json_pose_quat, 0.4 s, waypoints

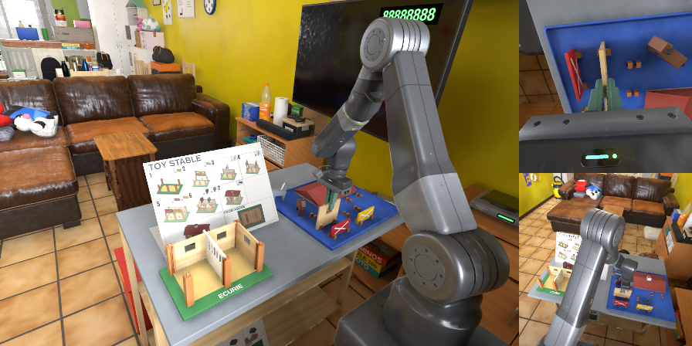R 497 -207 853, 0 0 -100, 100 4 0, 5. Base. Camera -46 508 1383, 73 -53 -44, -57 -82 6
{"arm": {"position": [0.497, -0.207, 0.853], "rotation": [0.001, -0.693, -0.721, 0.000], "gripper": 0.005}, "base": [0.000, 0.000, 0.000]}

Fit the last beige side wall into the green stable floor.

{"arm": {"position": [0.497, -0.193, 0.899], "rotation": [0.001, -0.679, -0.734, 0.000], "gripper": 0.000}}
